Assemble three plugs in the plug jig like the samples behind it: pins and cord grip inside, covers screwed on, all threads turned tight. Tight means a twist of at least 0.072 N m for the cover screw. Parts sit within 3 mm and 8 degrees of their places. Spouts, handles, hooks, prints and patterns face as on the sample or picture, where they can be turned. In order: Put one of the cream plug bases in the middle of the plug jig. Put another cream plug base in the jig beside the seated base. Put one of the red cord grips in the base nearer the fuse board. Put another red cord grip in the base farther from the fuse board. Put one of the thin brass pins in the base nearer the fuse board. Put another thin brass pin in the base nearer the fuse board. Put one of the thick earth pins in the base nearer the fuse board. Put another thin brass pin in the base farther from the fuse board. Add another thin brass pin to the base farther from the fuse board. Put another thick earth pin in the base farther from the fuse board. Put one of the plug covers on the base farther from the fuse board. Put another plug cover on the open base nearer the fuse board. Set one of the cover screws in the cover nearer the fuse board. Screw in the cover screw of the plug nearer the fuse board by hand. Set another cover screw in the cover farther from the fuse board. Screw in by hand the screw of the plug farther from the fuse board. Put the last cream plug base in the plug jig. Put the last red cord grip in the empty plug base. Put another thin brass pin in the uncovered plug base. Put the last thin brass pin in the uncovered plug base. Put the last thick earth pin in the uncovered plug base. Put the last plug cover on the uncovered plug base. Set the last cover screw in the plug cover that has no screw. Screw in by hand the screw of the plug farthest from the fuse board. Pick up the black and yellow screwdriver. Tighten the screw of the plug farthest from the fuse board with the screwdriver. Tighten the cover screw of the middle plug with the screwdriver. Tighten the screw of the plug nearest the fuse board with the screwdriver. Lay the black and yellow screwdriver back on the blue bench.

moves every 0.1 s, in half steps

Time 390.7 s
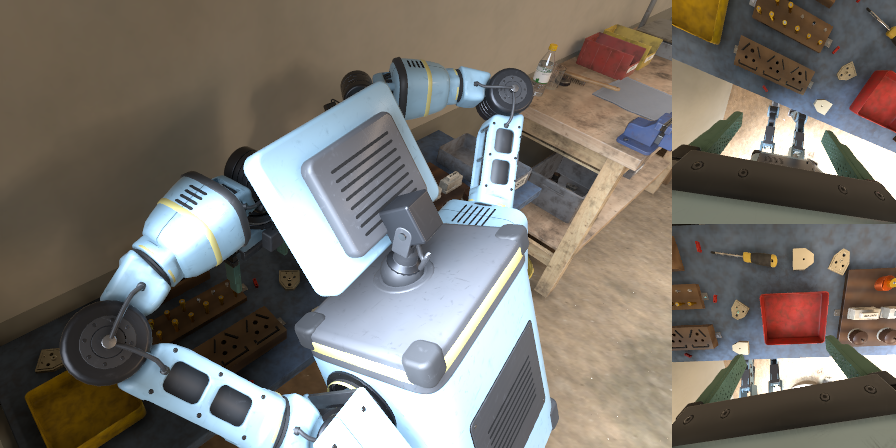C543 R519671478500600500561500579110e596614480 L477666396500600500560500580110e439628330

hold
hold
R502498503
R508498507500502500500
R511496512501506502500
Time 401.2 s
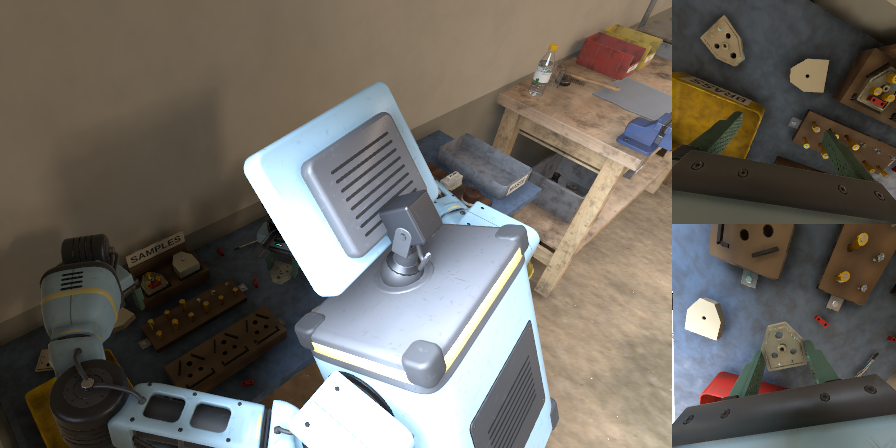C543 R481725446500600500406500534054e544671493 L398720401500600500560500580110e427664328

R471486434500580500500e446488465
R469496433500580500500e446488461
R468500431500580500500
R468500431500580500500
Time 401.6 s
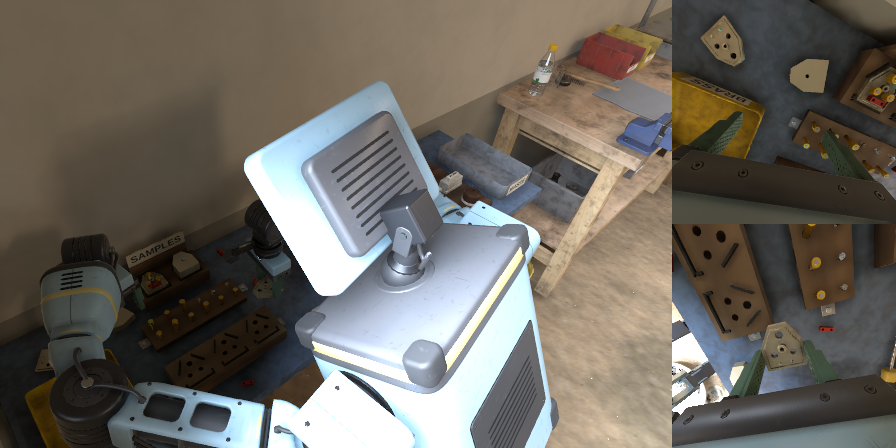C543 R474724431500600501442500581054e532669485 L398720401500600501560500580110e427664328

R470500430500580500500
R470500430498580501500
R470500430498580501500e453494448
R468500431500580500500e456490445
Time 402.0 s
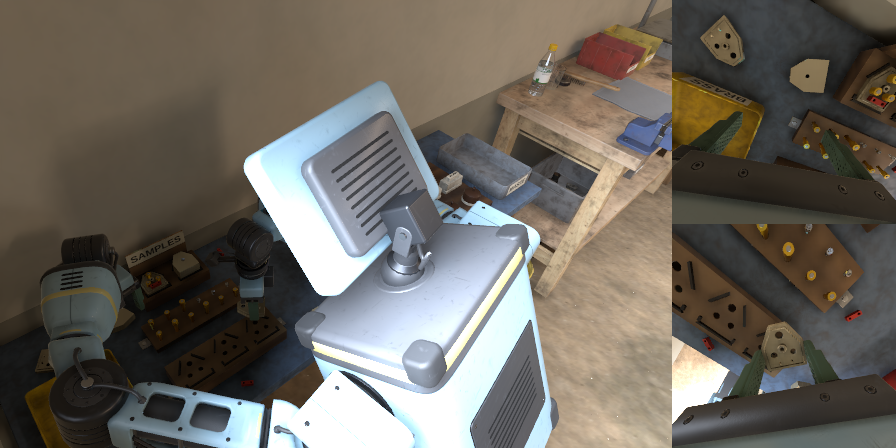C543 R468724416500600500498500600054e521669474 L398720401500600500560500580110e427664328

R468500431500580500500
R470502430500580500500
R471502432500580500500
R472506436500576500500
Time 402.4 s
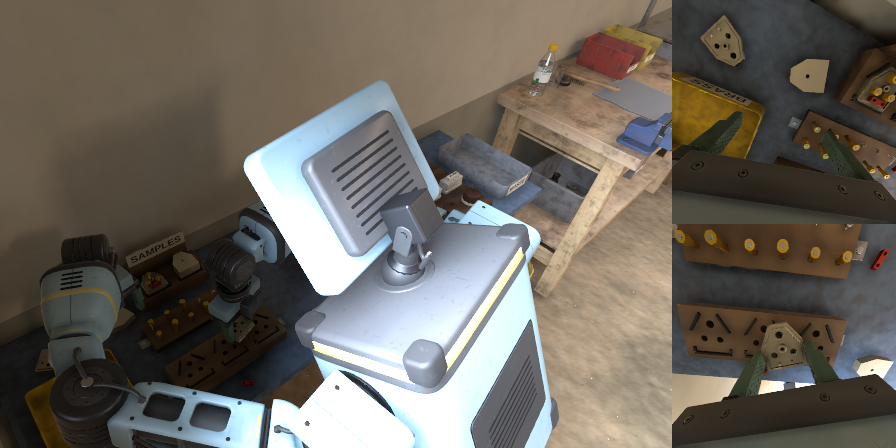C543 R461724401501600501555499584054e512669461 L398720401500600500560500580110e427664328

R475514444498566501500e473502448
R484522465498540501500
R493524488500516500500
R499516498
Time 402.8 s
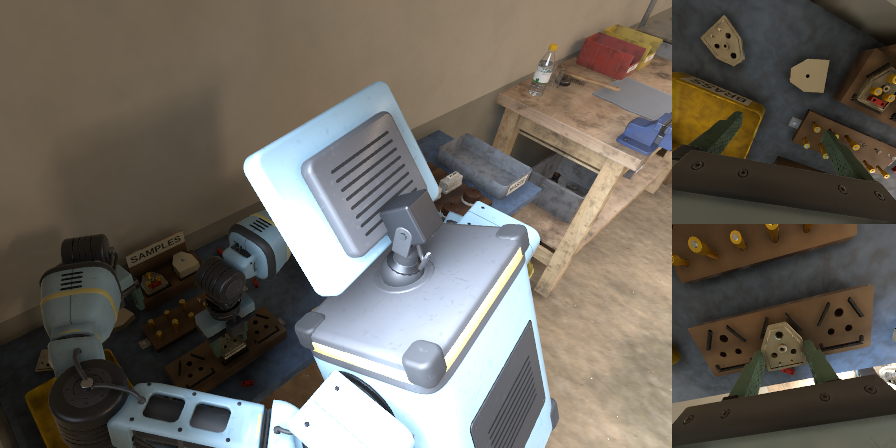C543 R458729394500600500574499567054e508670453 L398720401500600501560500580110e427664328

hold
hold
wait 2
R498506501501500502500
R497512502
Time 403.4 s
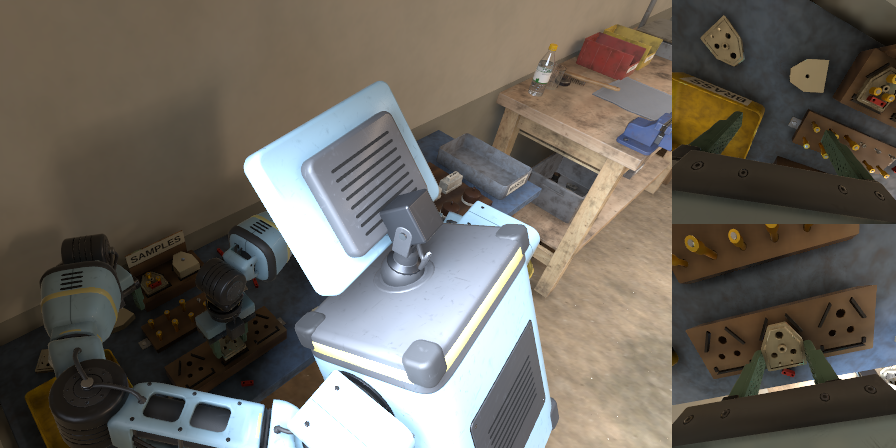C543 R458730394500600501574500567054e508671453 L398720401500600501560500580110e427664328

R497516502503500500500
R497516502
R498516501
R498512501
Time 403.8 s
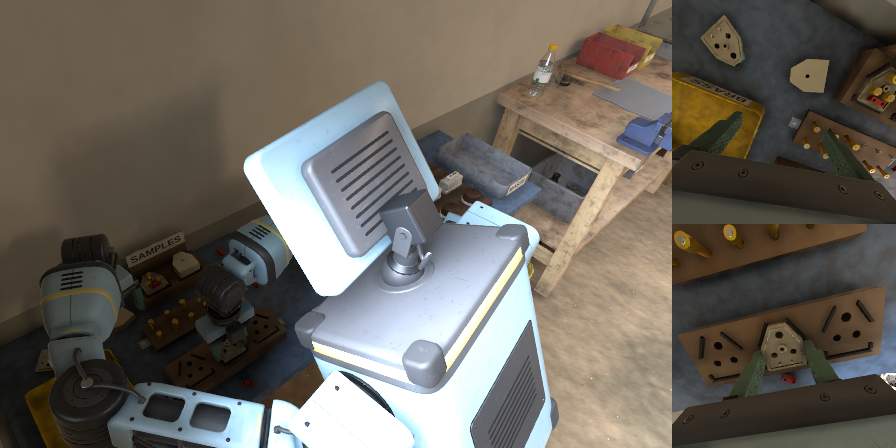C543 R457733395500600502574499567054e508673452 L398720401500600501560500580110e427664328

R500506500
hold
hold
R500504500500500500510
R500504500500500500509
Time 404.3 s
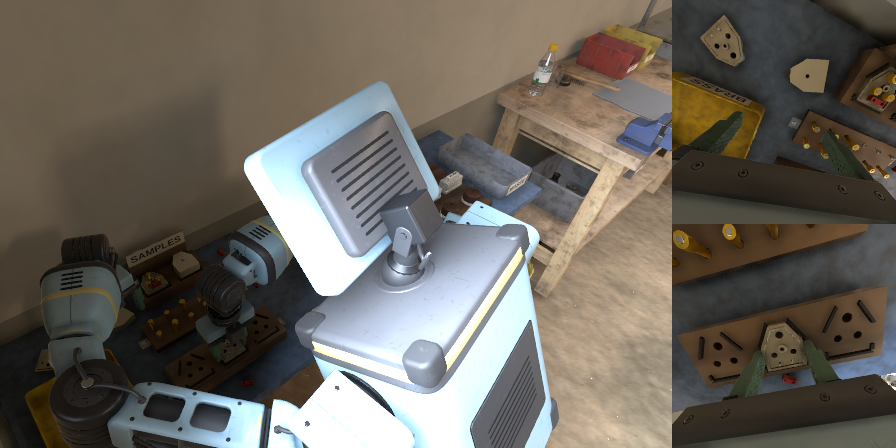C543 R457734395500600501574499567059e508673453 L398720401500600501560500580110e427664328

hold
hold
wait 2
R500488500
R502474506
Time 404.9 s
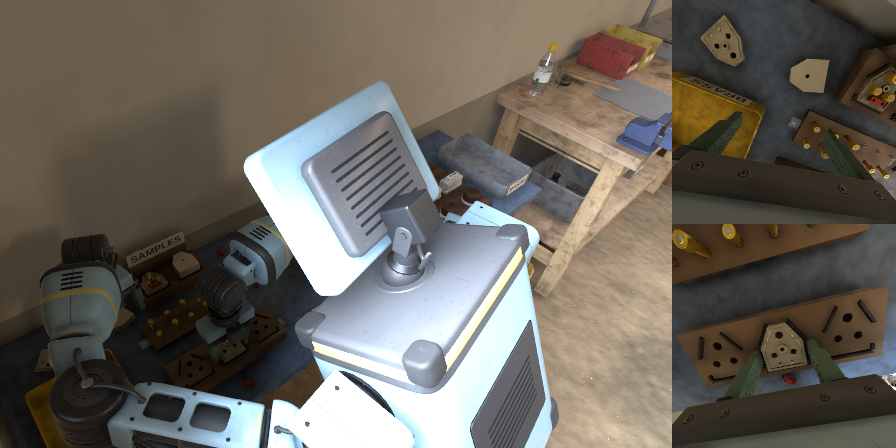C543 R457734395500600501574499567063e508673453 L398720401500600501560500580110e427664328

R512460526501494502500
R527456552500486500510
R539468578500482500500e539480576
R545486594500480500500e551486584 Le500496503
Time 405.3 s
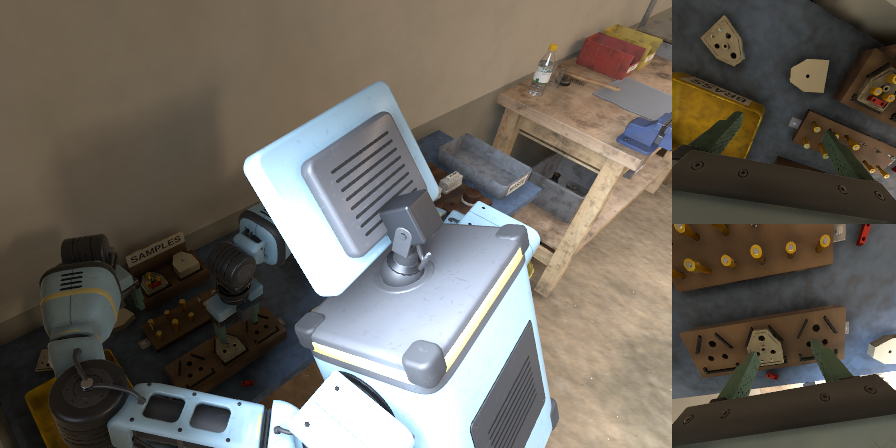C543 R462725405499600502568500573073e513668463 L398720401500600501560500580110e427664328

R547496600500478500500e558496584
R547498600500476500500e565498579 L498496501500500500500
R549502598500476497500e572498576 L502504499
R547500600500478497500
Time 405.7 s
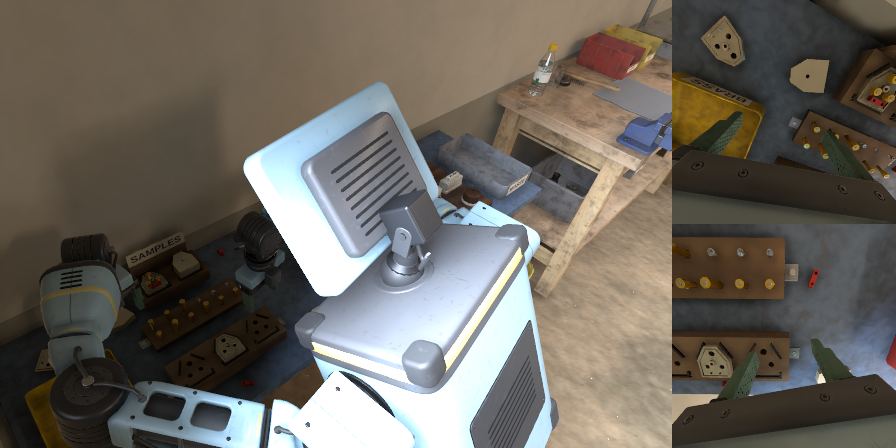C543 R472725424499600501556500583073e528667481 L397720401500600500560500580110e427663328

R549502598500478500500
R549500598500478500500
R547498600500478500500
R547500600502478499500e584500545
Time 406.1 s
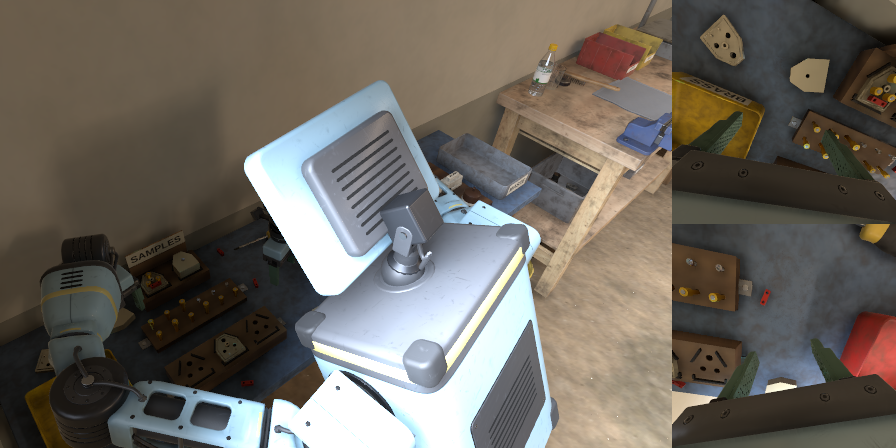C543 R482724446499600501541500591073e546669495 L398721401500600500560500580110e427663328

R547500600502478499500e587496539
R549500598500478500500e583500530
R549498598500478500500e584498525
R549502598500478497500
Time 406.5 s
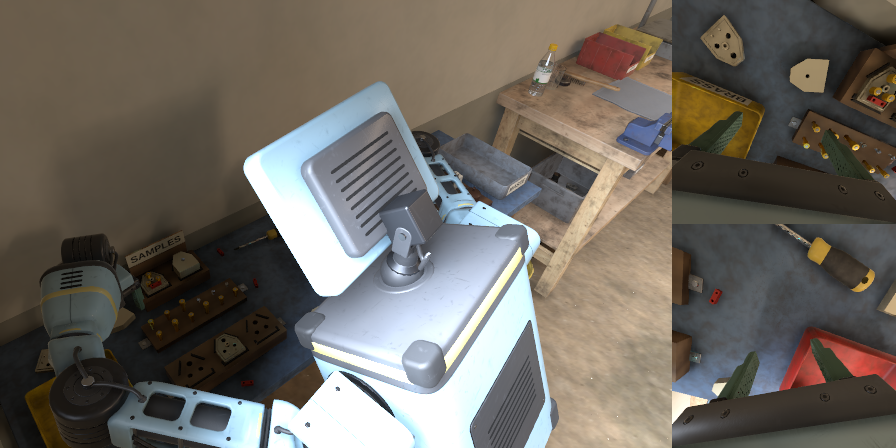C543 R493724467499600501526500597073e565669502 L398720401500600500560500580110e427663328

R547500600502478499500
R547500600500476500500
R549500598500476500500
R549500598502478499500
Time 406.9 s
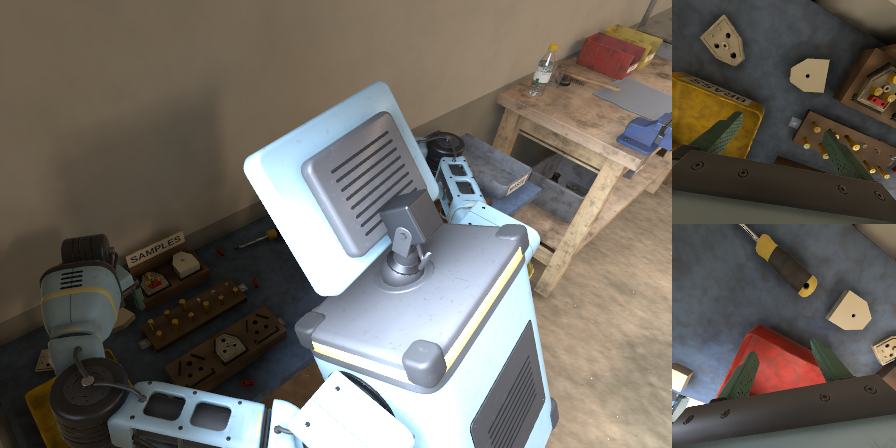C543 R505724492499600500506500600073e581670504 L398720401500600500560500580110e427663328

R547500600502478499500e553496500
R547500600502478499500
R547498600500478500500
R549500598500476500500
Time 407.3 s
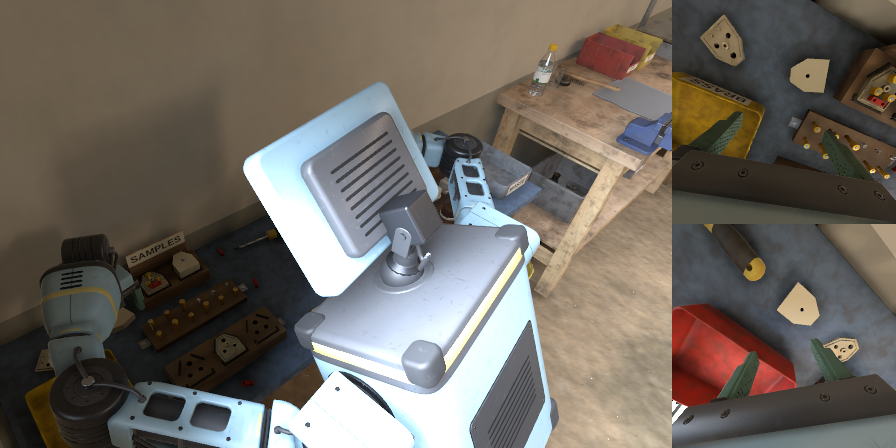C543 R515724513499600500490500599073e592670504 L398720401500600500560500580110e427664328

R549506598502476499500
R547512595502478499500
R537530580500482500500e507504500
R529548561500486500500
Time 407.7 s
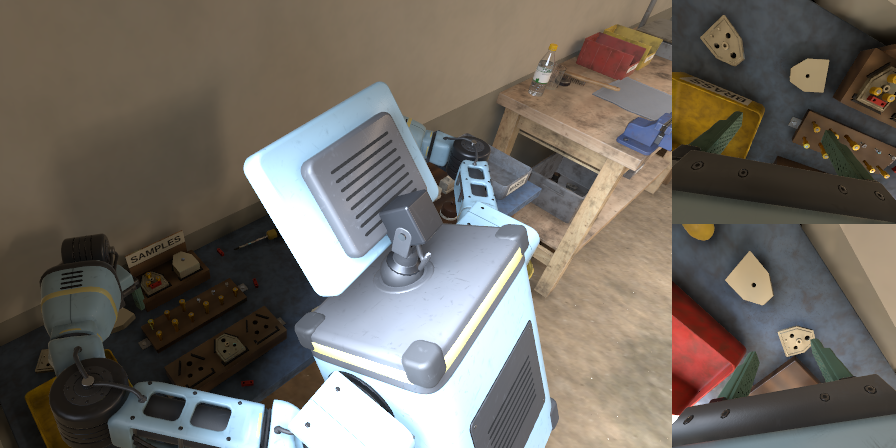C543 R524726531500600500476500597073e596671504 L398720401500600500560500580110e427664328

R515546534503492500500
R504536509
R500518500
R499506498
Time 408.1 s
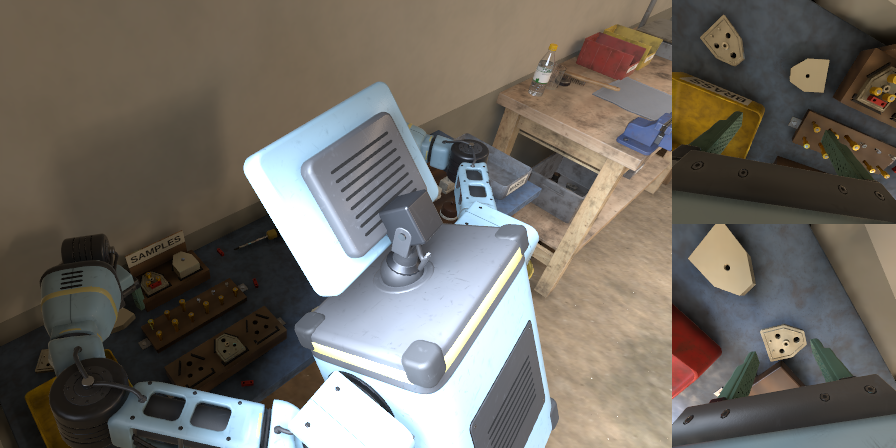C543 R527735537500600500471500596073e596674504 L398720401500600500560500580110e427664328

hold
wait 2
R498504501500498500500
R496512501
R496520501500498500500
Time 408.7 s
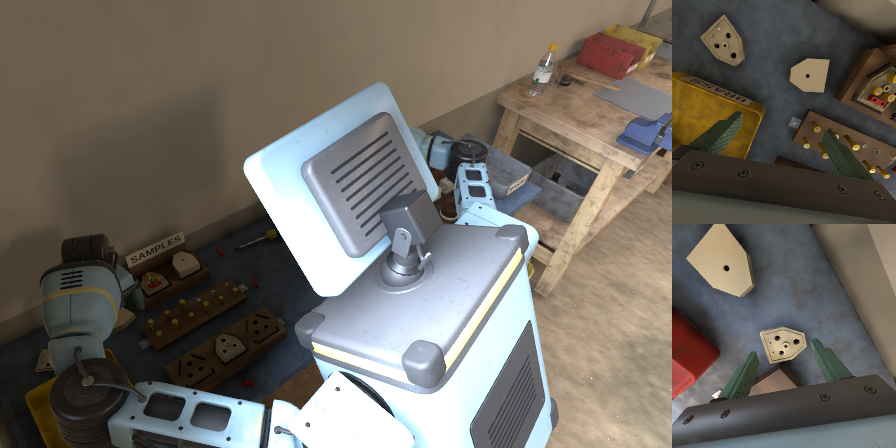C543 R527736537500600500470499595073e596674504 L398720401500600500560500580110e427664328

R497524502
R497522502
R498516501
R500508500
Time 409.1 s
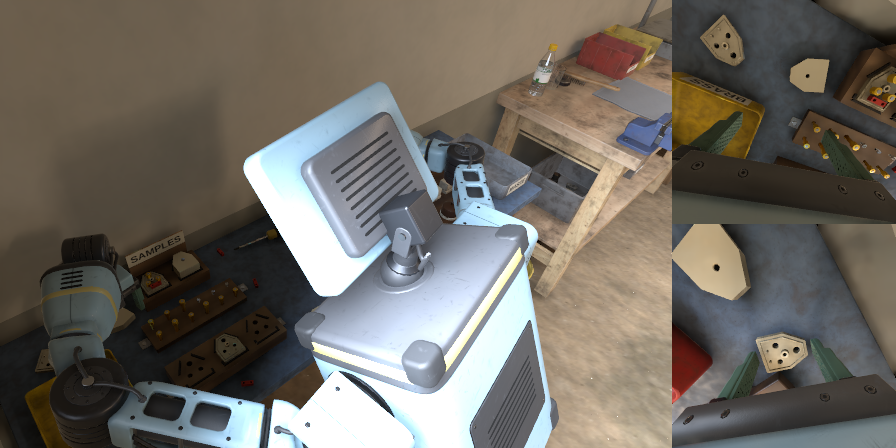C543 R526741538500600500469500595073e595676504 L398720401500600500560500580110e427664328

hold
hold
R500500500500500500460
R500500500500500500460
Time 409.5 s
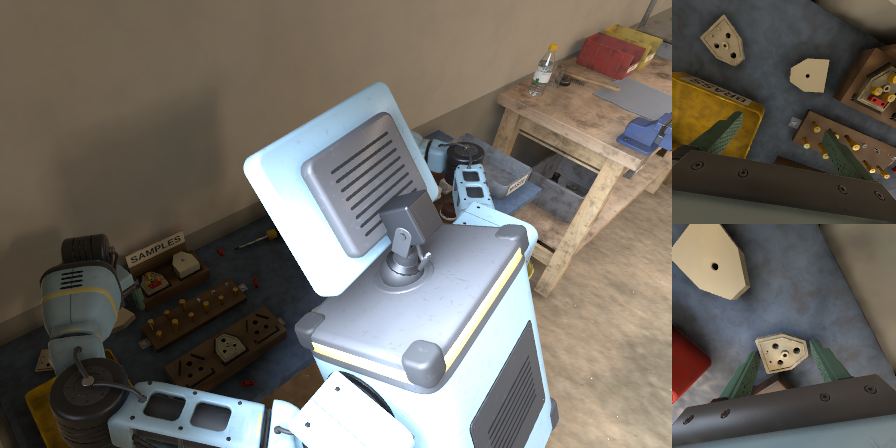C543 R526741538500600500469499595063e595676504 L398720401500600500560500580110e427664328

R500500500500500500460
R500500500500500500490
R500500500500500500490
R500500500500500500490
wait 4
R500488500
R499472498
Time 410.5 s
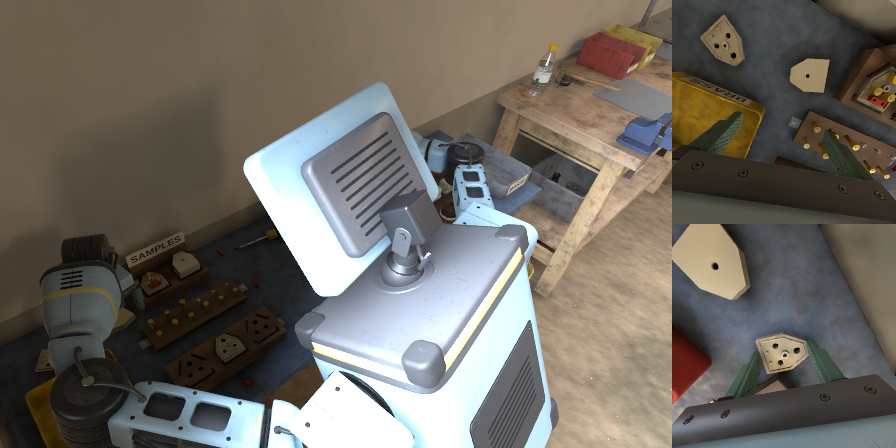C543 R526741538500600501469499595062e595675504 L398720401500600500560500580110e427664328

R496448491500498500500
R490430477
R481432452499496498500e500474500
R470446427499492498500e497476500
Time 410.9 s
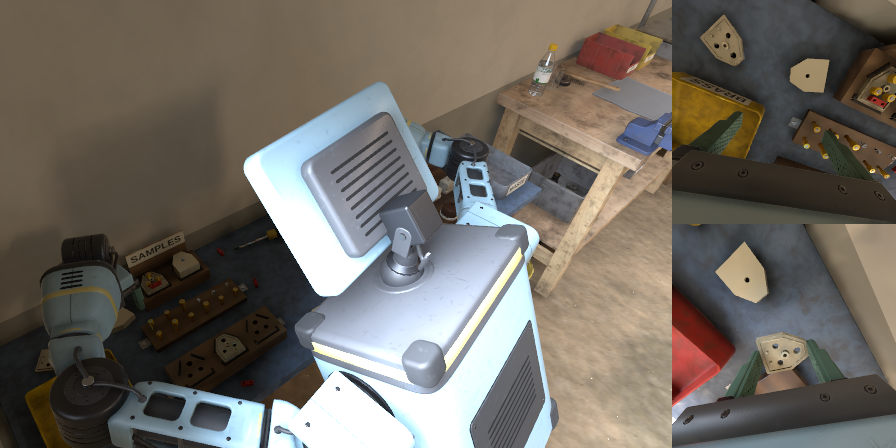C543 R524729534500600501468499595062e596671504 L398720401500600500560500580110e427664328

R461468412500490500500e488486501
R458488404500490500500
R458498401497490500500
R458500401497490500500
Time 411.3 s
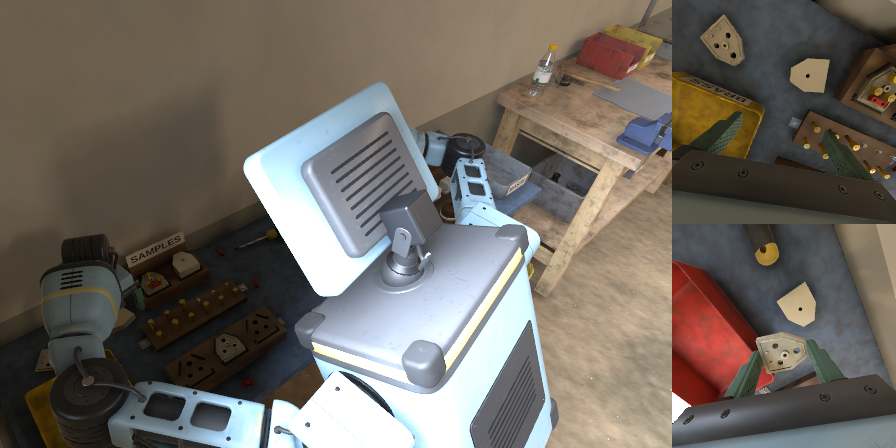C543 R515723512500600501461499592062e592670504 L398720401500600500560500580110e427664328

R458500401500492500500
R458500401500492500500e456494501
R458500401498490501500e446490498
R457500402498490501500
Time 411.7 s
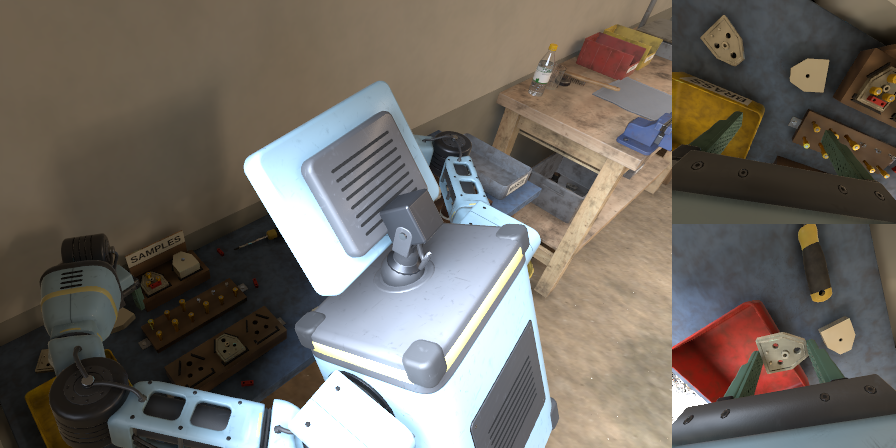C543 R506723491500600501455499589062e582669504 L398720401500600500560500580110e427663328

R458502401499490498500
R458502401499490498500
R457498402498492501500e425496487
R459498403498492501500e424492482
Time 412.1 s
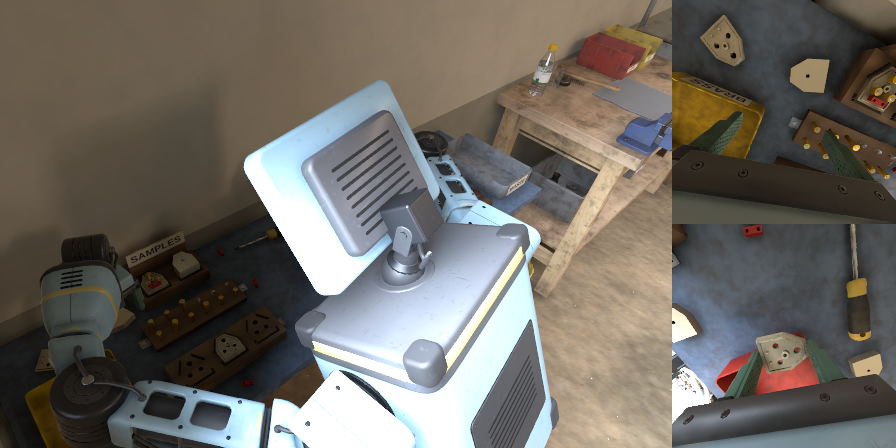C543 R496724469500600500448500586062e566669502 L398721401500600500560500580110e427663328

R459498403500490500500e419494476
R457498402500490500500e413496468
R458502401500490500500e415498464
R458500401498490501500e419496459
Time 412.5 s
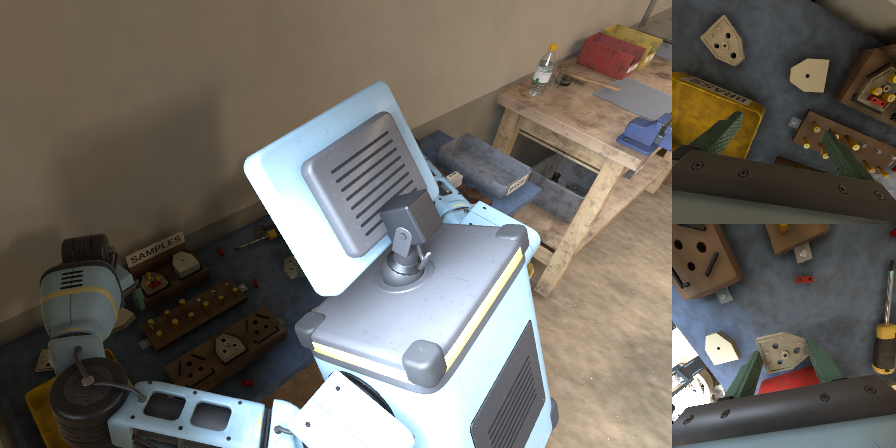C543 R488724448501600500442500582062e548668496 L398721401500600500560500580110e427664328

R457498402498492501500
R458500401500492500500
R459502403500490500500
R458502404498490501500
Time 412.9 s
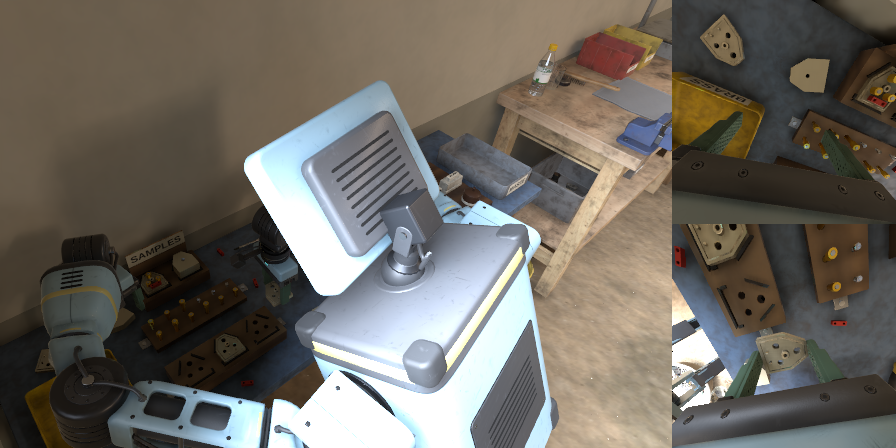C543 R480724429500600501438500578062e530668483 L398721401500600500560500580110e427663328

R462510413498492501500
R469518426500492500500e448506444
R482524456e469508466
R494524485e492510489
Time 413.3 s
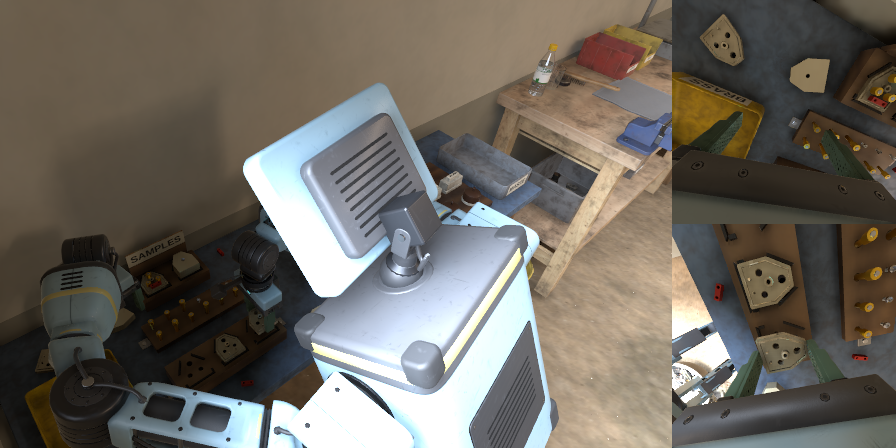C543 R472727411501600501433500574062e519670472 L398721400500600500560500580110e427664328

R500514500
R501506502
hold
hold
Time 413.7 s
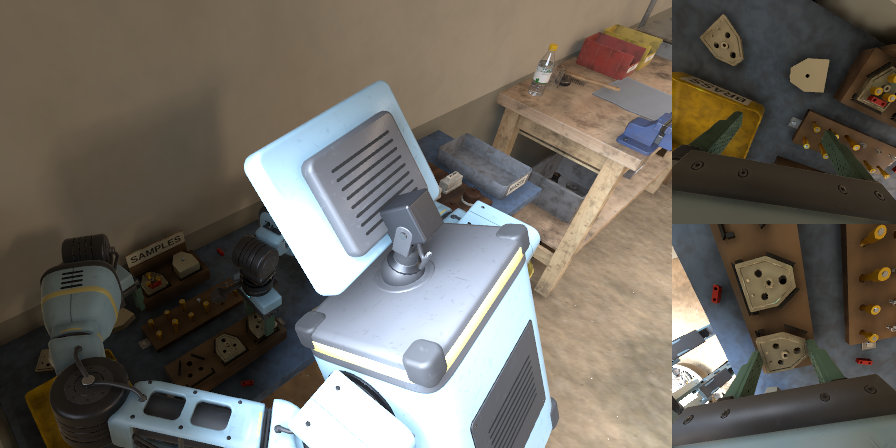C543 R472729411500600500433500574062e519670472 L398721401500600500560500580110e427663328

hold
hold
R497508500501500502500
R496518498
R497520500501502502500
